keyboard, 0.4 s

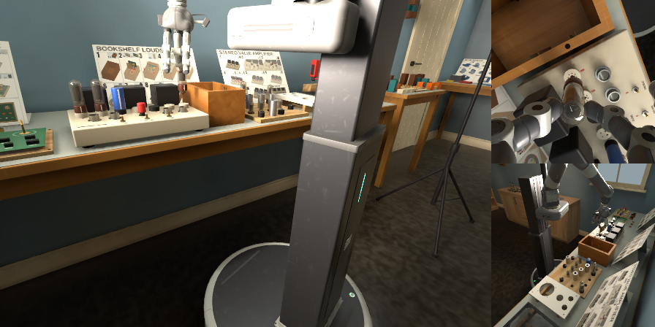R -224 56 961, 0 100 2, 6 2 -100, 24, tips 0 -25 175, 30 95 177, 0 22 177, -30 98 175. Base. Camera 1086, 1 41 91, 100 -4 0

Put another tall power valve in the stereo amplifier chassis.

> f21 w1 x15
